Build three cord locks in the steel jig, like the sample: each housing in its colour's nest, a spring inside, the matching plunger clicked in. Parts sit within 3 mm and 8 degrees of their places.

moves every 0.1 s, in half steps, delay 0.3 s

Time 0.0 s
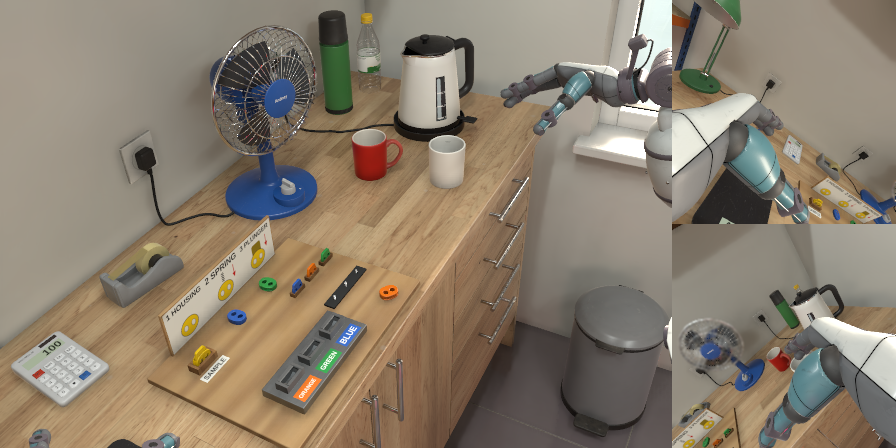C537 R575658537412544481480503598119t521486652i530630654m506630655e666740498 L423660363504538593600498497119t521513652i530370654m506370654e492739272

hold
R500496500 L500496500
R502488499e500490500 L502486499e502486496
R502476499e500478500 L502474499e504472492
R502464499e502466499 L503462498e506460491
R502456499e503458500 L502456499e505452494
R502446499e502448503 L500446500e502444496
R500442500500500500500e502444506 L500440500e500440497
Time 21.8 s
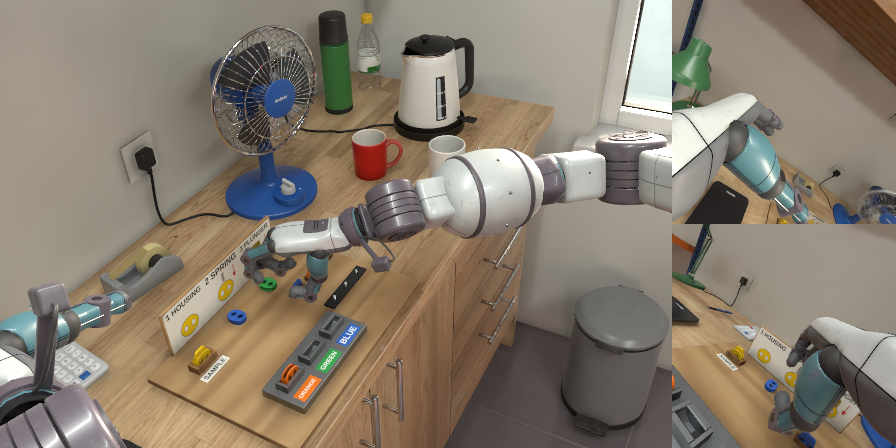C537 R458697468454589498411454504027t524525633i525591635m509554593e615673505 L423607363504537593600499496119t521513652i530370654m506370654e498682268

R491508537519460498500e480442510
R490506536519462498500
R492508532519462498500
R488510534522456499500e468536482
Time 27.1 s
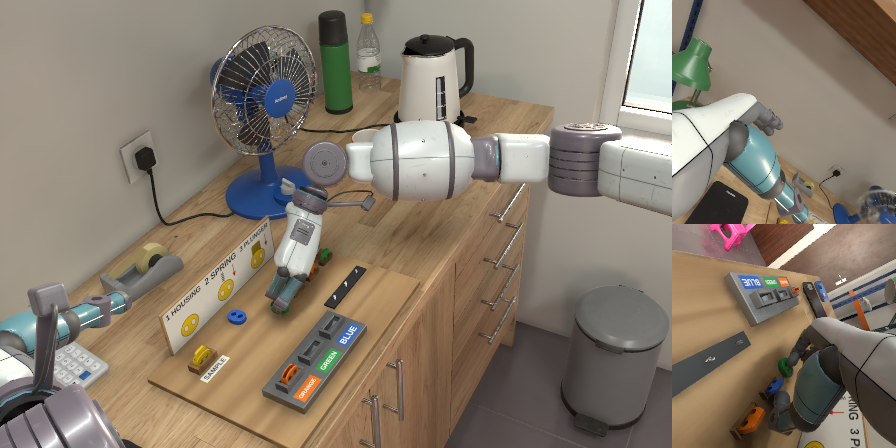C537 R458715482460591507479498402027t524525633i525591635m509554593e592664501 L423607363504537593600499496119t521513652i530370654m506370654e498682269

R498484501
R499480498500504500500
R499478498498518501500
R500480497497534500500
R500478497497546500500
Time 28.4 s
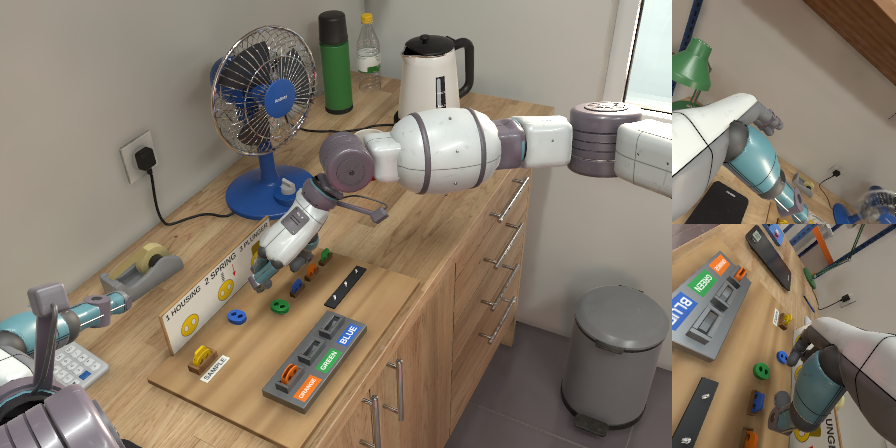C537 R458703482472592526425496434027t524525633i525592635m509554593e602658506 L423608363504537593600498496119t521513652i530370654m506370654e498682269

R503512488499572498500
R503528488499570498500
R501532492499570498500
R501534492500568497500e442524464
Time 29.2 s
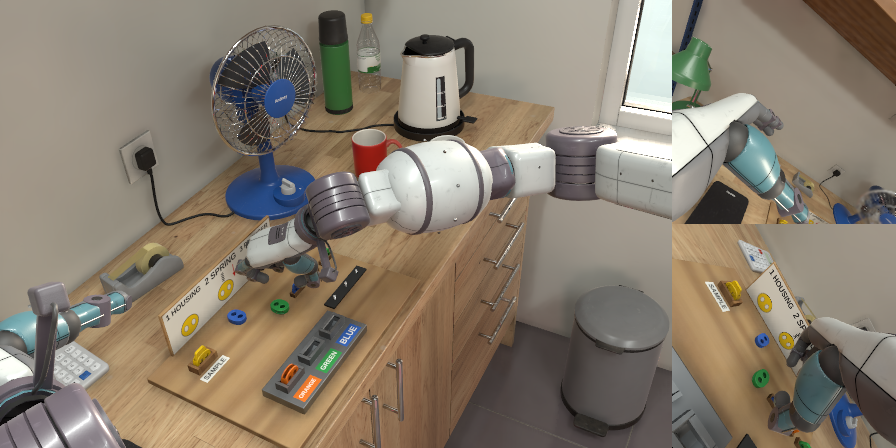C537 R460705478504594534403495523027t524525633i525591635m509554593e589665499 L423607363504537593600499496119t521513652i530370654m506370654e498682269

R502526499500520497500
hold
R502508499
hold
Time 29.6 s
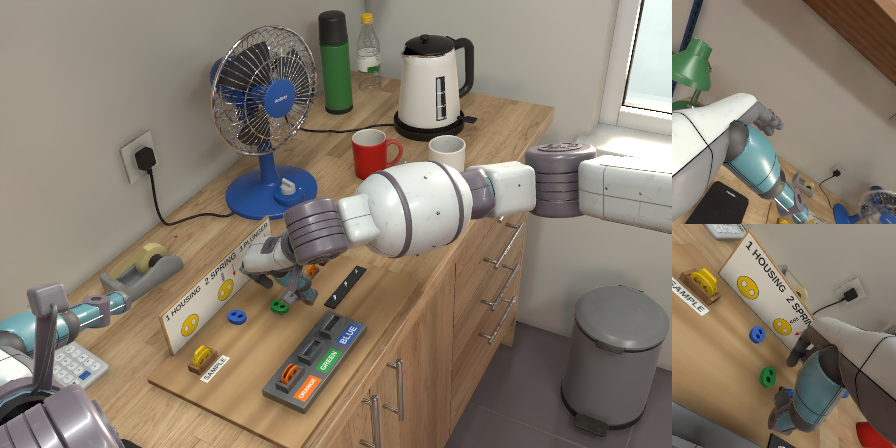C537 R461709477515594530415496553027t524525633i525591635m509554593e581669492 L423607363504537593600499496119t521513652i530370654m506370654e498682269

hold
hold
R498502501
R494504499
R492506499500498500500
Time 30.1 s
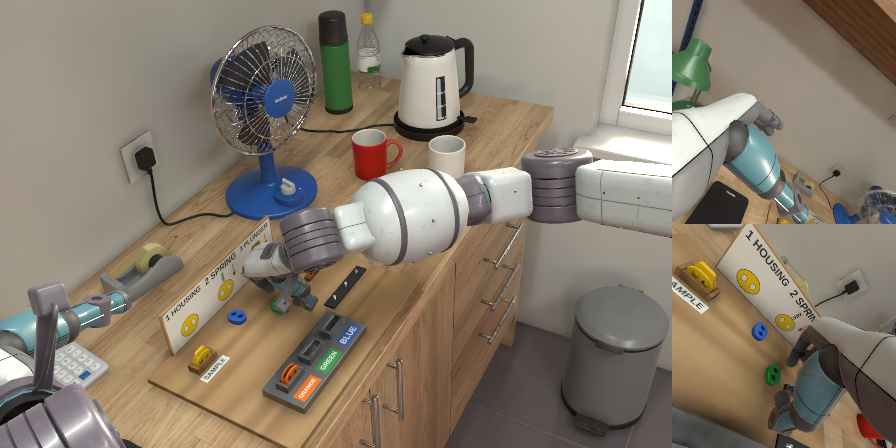C537 R461711477517594530417497556027t524525633i525591635m509554593e580670491 L423607363504537593600499496119t521513652i530370654m506370654e498682269

R490508497500496500500
R492508499
R490508497500496500500
R490508497
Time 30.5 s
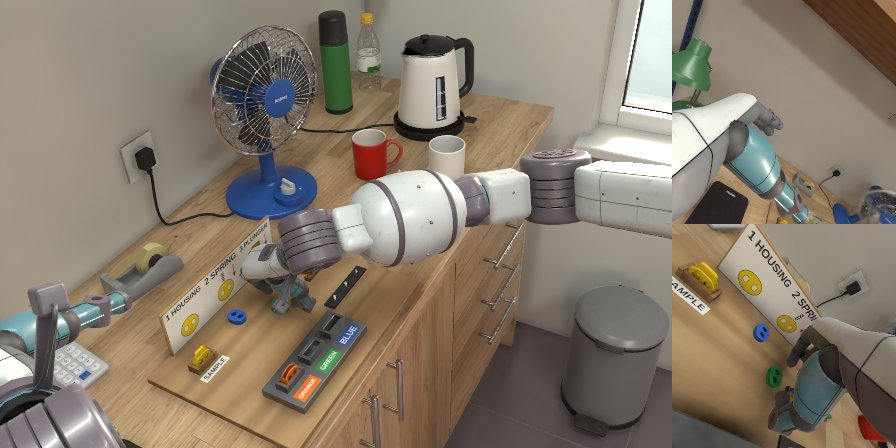C537 R460712477516594530417497556027t524525633i525591635m509554593e579670491 L423607363504537593600499496119t521513652i530370654m506370654e498682269

R493510498
R497510500
R500510500
R501510502
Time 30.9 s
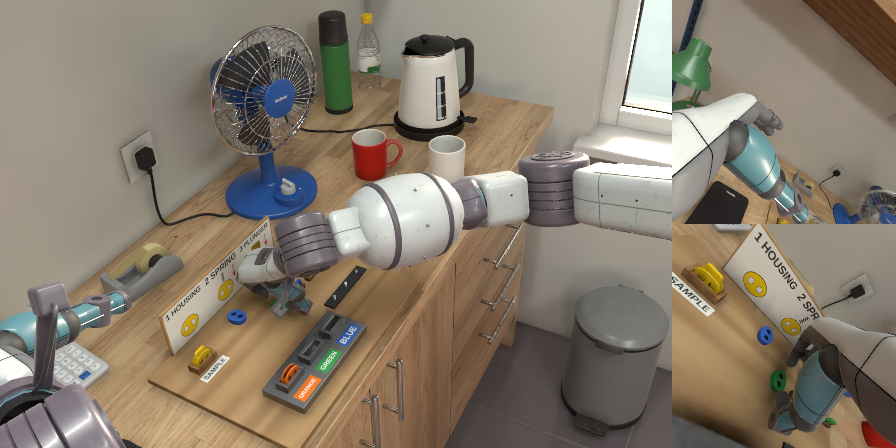C537 R458714477516594530416497554027t524525633i525591635m509554593e578670490 L423607363504537593600499496119t521513652i530370654m506370654e498682269

R501510502
R501510502
R500510500e500496500
R500510500
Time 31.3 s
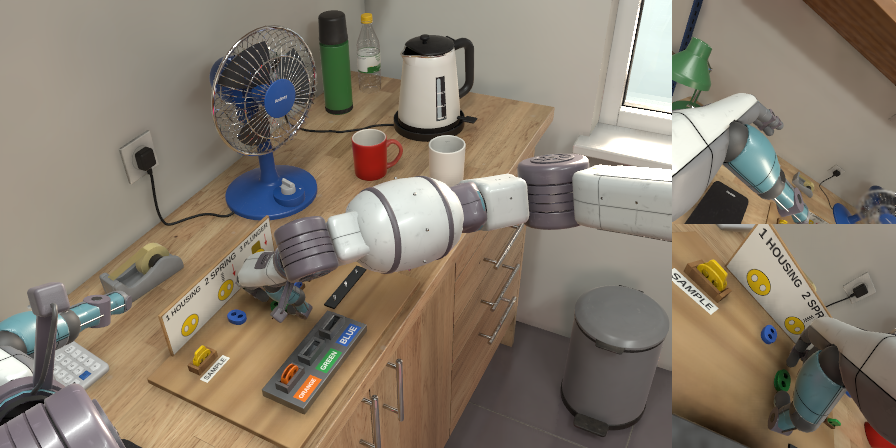C537 R458716477516594530416497554027t524525633i525591635m509554593e578671490 L423607363504537593600499496119t521513652i530370654m506370654e498682269

R500500500
hold
Ri500501500
hold
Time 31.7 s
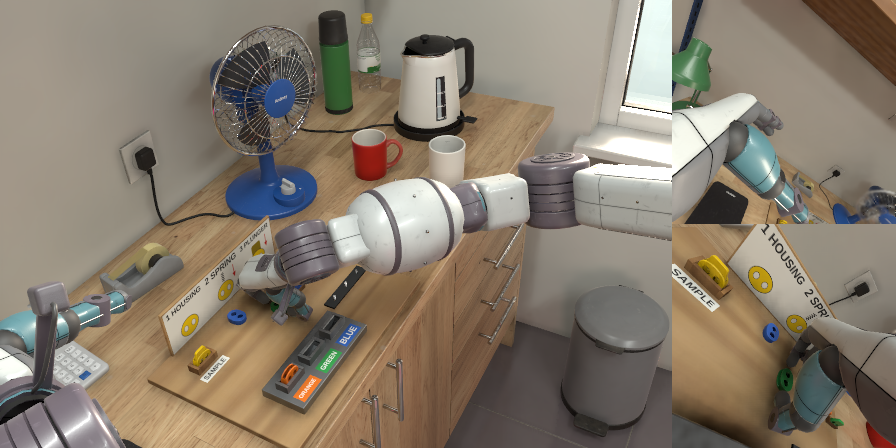C537 R458717477516594530416497554027t524525633i525591635m509554593e579671490 L423607363504537593600499496119t521513652i530370654m506370654e498682268

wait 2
R498500501500498500500
R498502501502496499500t500502500i500499500
Rt500505500i500495500
hold
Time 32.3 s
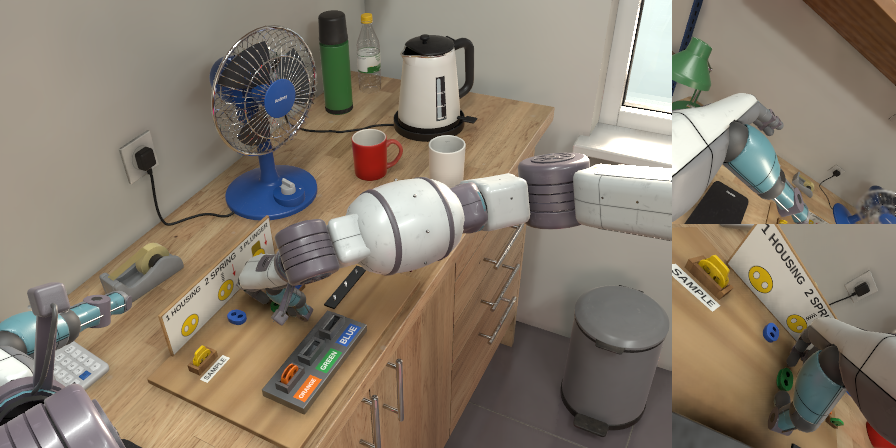C537 R458717477516594530416497554027t524525633i525591635m509554593e579671490 L423607363504537593600499496119t521513652i530370654m506370654e498682268

Rt500504500i500495500
Ri500496500
Rt500502500i501496500
Rt500502500i501496500
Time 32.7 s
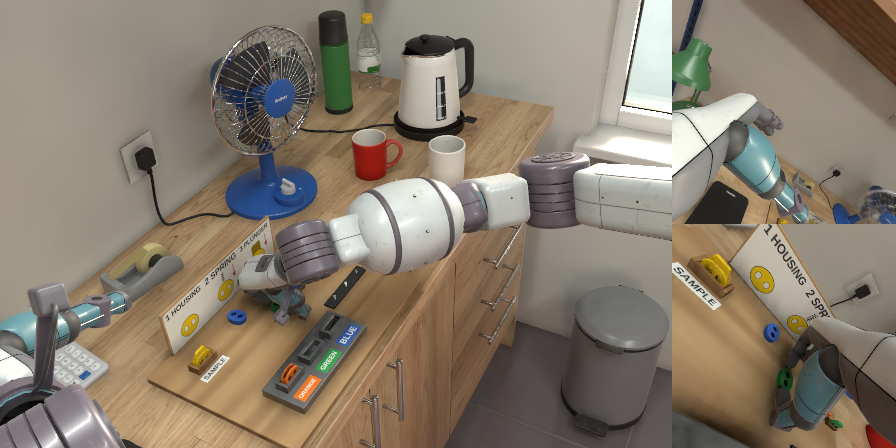C537 R458717477516594531415497552021t524529633i525587635m509554593e579671490 L423607363504537593600499496119t521513652i530370654m506370654e498682268

Rt500503500i500496500
Rt500499500i500499500m500500499
Rm500500497
Rm500500496
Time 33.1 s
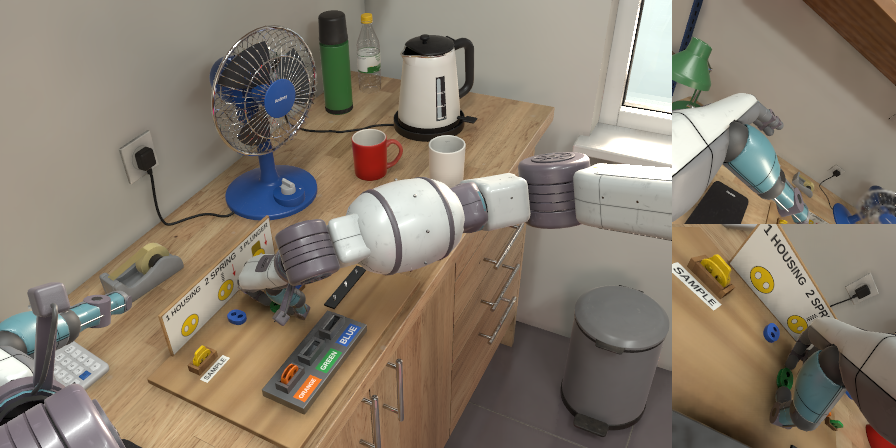C537 R458717477516594531415497552017t524532633i526583635m509554593e579671490 L423607363504537593600499496119t521513652i530370654m506370654e498682268

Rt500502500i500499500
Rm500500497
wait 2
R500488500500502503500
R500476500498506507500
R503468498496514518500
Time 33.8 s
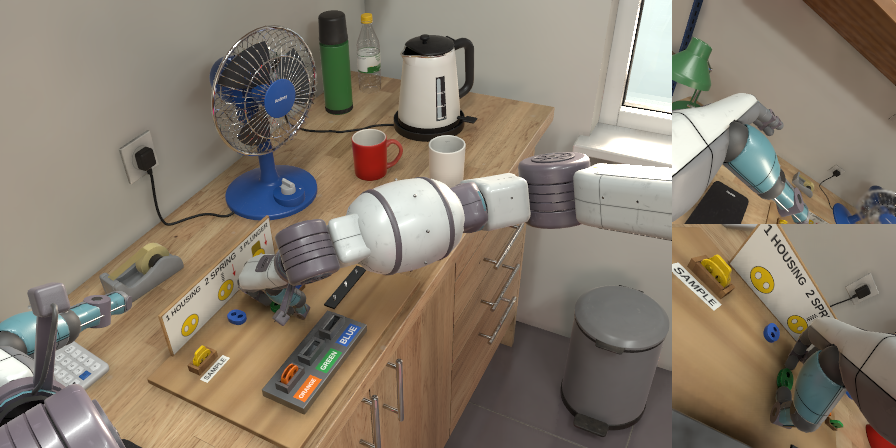C537 R458717477516594531415497552017t524532633i526583635m509554587e579671490 L423607363504537593600499496119t521513652i530370654m506370654e498682268

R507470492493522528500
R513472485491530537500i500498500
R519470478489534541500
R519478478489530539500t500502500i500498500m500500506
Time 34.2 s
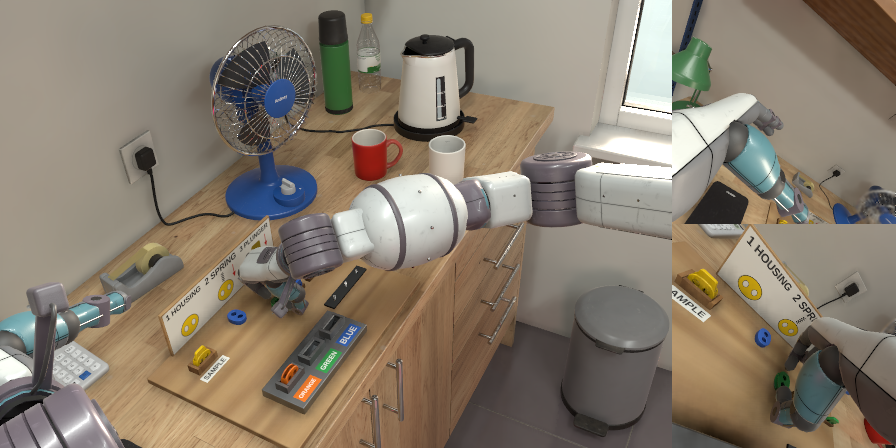C537 R458713476510595528419491558016t524532633i526583635m509554587e580671490 L423607363504537593600499496119t521513652i530370654m506370654e498682268

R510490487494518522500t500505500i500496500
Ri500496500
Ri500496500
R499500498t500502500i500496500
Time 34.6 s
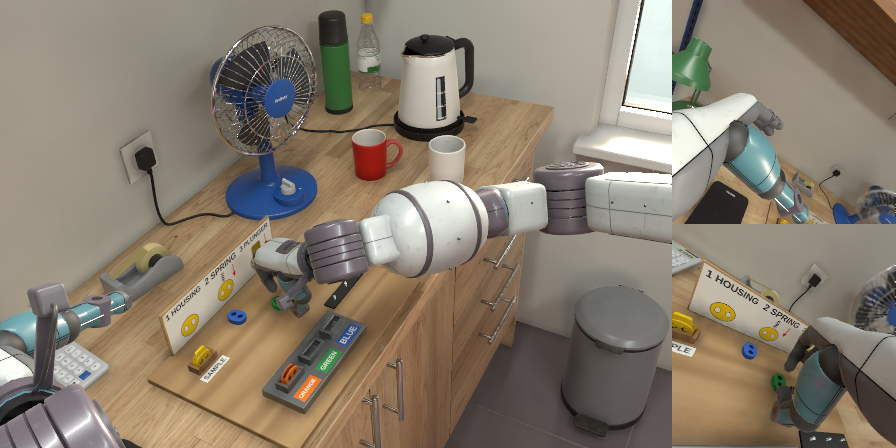C537 R460707472489597521437477574013t524534633i526581635m509554590e586677491 L423607363504537593600499496119t521513652i530370654m506370654e498682268

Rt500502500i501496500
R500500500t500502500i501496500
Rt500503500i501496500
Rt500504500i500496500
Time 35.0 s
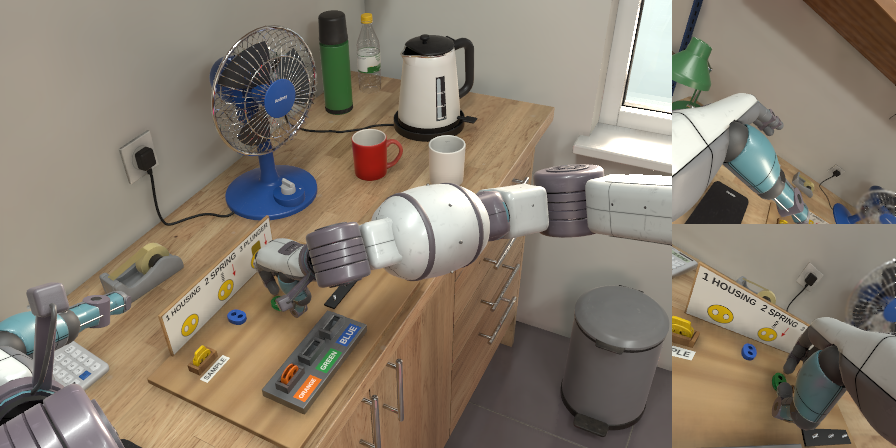C537 R460708472489597522438476575006t524538633i527576635m509554593e586678491 L423608363504537593600499496119t521513652i530370654m506370654e498682268

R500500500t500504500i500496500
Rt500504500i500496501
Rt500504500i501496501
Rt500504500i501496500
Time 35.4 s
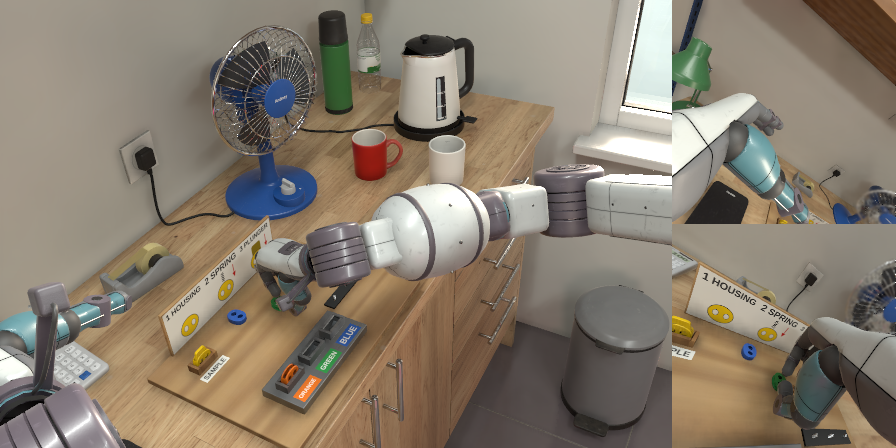C537 R460708472489597522438476575000t524542633i527571635m509554593e586678491 L423607363504537593600499496119t521513652i530370654m506370654e498682268

R501498502t500498500i499506500
R501494504501496494500t500494500i498511500
R500492510503492488500t500490500i498514500
R499496516506486478500t500489500i498512500
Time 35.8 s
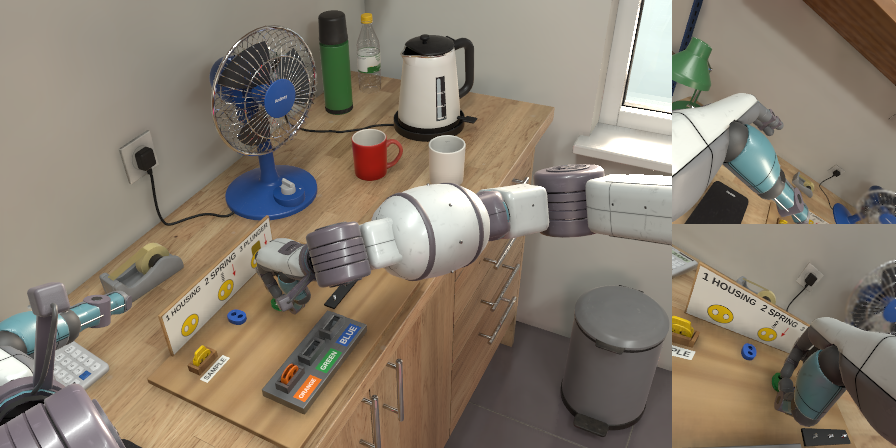C537 R460707472489597522438476575000t524546633i528566636m509554593e586678491 L423607363504537593600499496119t521513652i530370654m506370654e498682268

R499506518507482472500t500488500i499511499
R499510521505480471500t500488500i499511499
R500510520507480472500
R500510520507482472500
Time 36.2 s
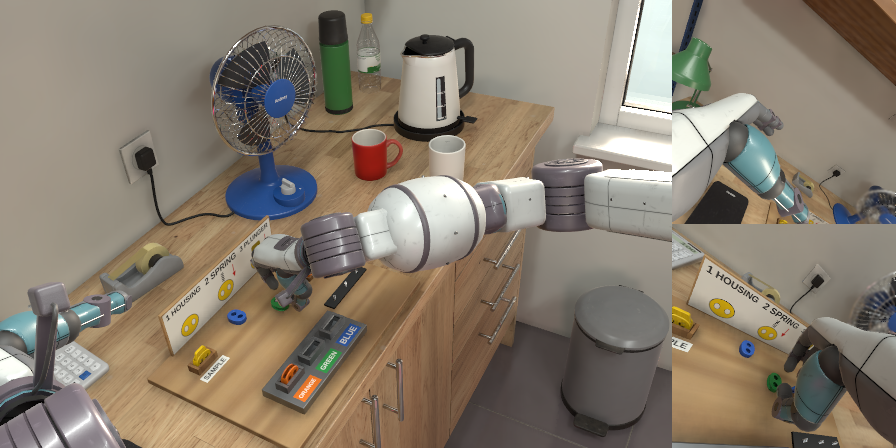C537 R461707474498597524431481569013t524535633i526582636m509554593e585675492 L423607363504537593600499496119t521513652i530370654m506370654e498682268

R499512516505484476500
R499518508503490485500
R500518503
R500510500
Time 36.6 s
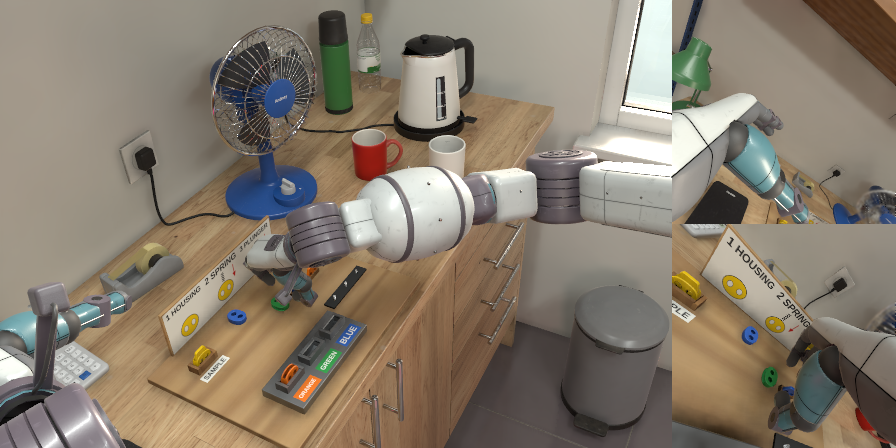C537 R461709479513595529420493559027t524525633i525591635m509554593e582671492 L423607363504537593600499496119t521513652i530370654m506370654e498682268

hold
hold
R494504499
R489510499
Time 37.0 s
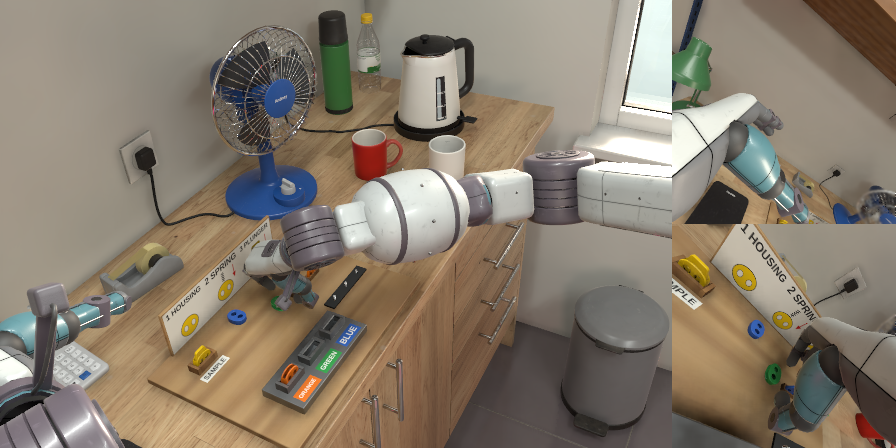C537 R461711480517594530418496557027t524525633i525591635m509554593e581671491 L423607363504537593600499496119t521513652i530370654m506370654e498682268

R483514498e487498493
R485514497500502500500
R490510497
R496510498
R498512501
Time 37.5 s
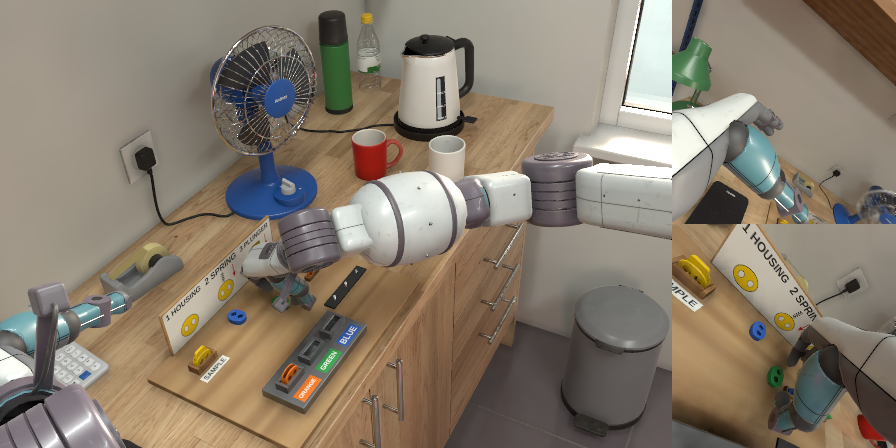C537 R459713479517594530418496557027t524525633i525591635m509554593e579671490 L423607363504537593600499496119t521513652i530370654m506370654e498682268

R500512500
R501512502
R500508500
R500506500
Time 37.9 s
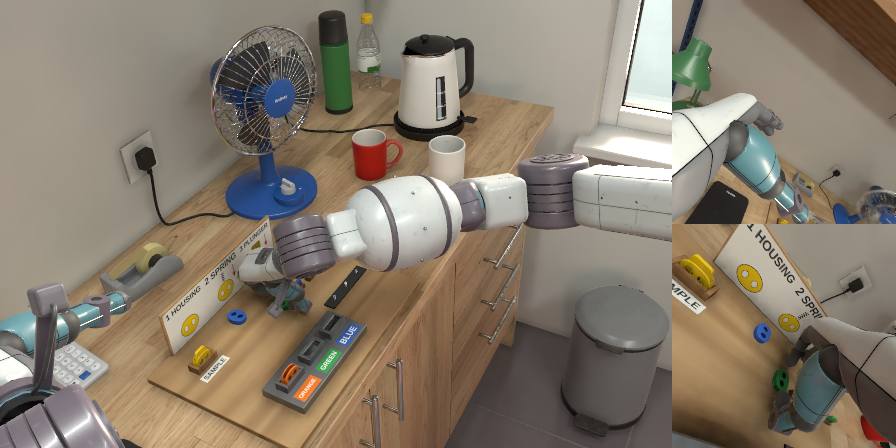C537 R458715479517594530418496557027t524525633i525591635m509554593e578671489 L423607363504537593600499496119t521513652i530370654m506370654e498682268

hold
Rt500502500i500499500
Rt500505500i500495500
hold
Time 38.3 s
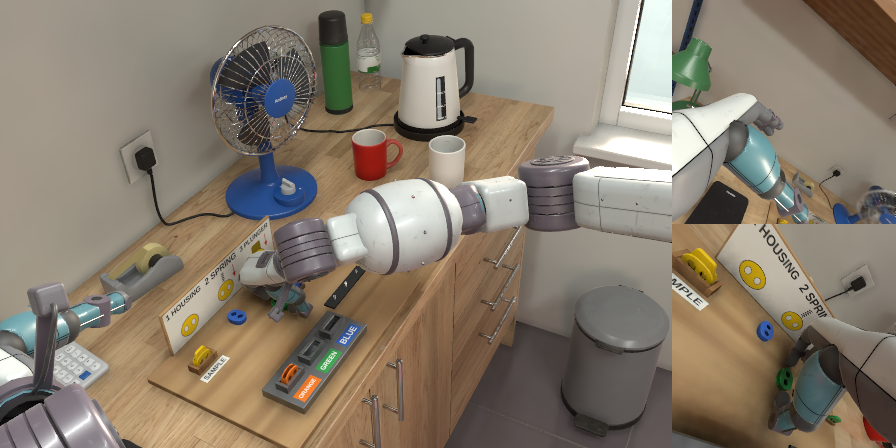C537 R458717479517594530418496557027t524525633i525591635m509554593e578672489 L423607363504537593600499496119t521513652i530370654m506370654e498682268

Ri500495500
Rt500502500i500495500
Rt500502500
Rt500502500i500496500
Rt500499500i500499500
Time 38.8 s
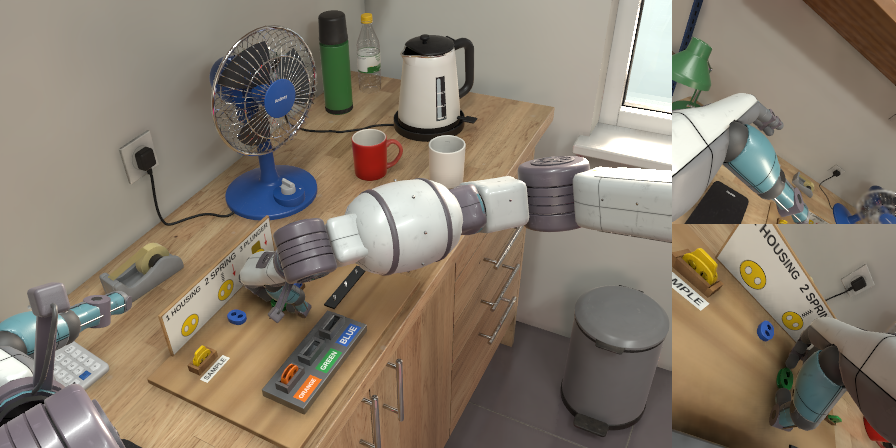C537 R458717479517594530418496557020t524530633i525586635m509554593e578672489 L423607363504537593600499496119t521513652i530370654m506370654e498682268

Rm500500497
Rt500501500i500498500m500500496
hold
Rm500500497
hold
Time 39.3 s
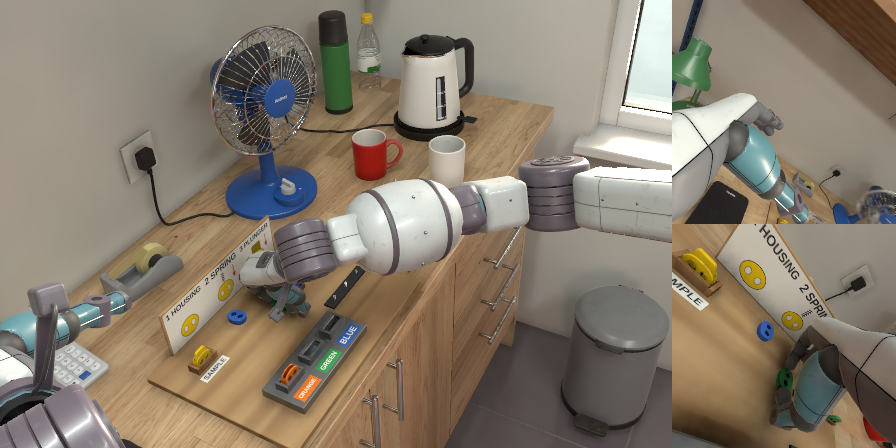C537 R458717479517594530418496557018t524530633i526583635m509554592e578672489 L423607363504537593600499496119t521513652i530370654m506370654e498682268

Ri500498499m500500498
R500496500498500501500
R501482502498502504500
R503472500497508510500
R506466495496518521500
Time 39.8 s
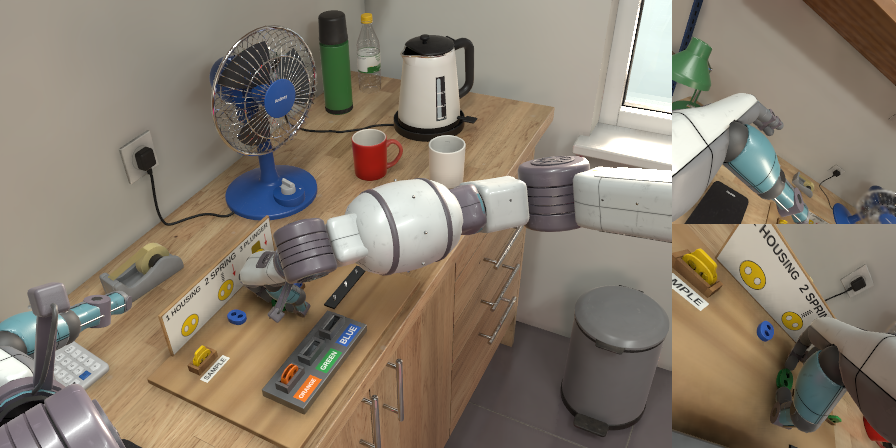C537 R458717479517594530418496557017t524531633i526583635m509554587e578672489 L423607363504537593600499496119t521513652i530370654m506370654e498682268

R510470487493526530500
R514470479490532540500e528522507
R518472471490534546500
R523474465491538550500
